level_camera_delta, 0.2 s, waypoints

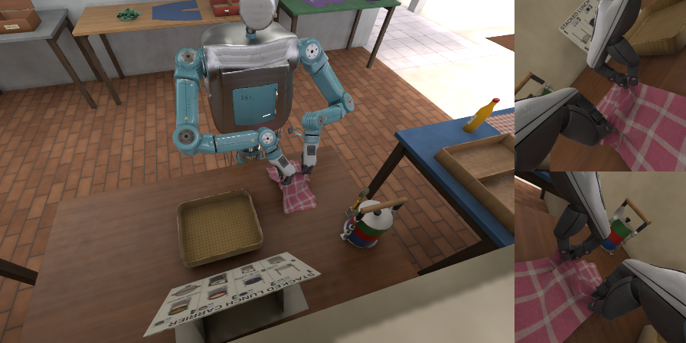R 124 788 573, 0 100 0, 74 0 -68, 0, tips 16 34 124, 21 48 125, 3 46 125. L 215 788 622, 0 100 0, -2 0 100, 0, tips 21 -41 122, 19 -53 126, 5 -40 122. Base. Camera 1664, 1 79 62, 100 -1 0

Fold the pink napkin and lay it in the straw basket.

R499475499500500500500t501526489i498483492m502492496 L501476500500500500500t498482492i501519491m500502499 B500500500
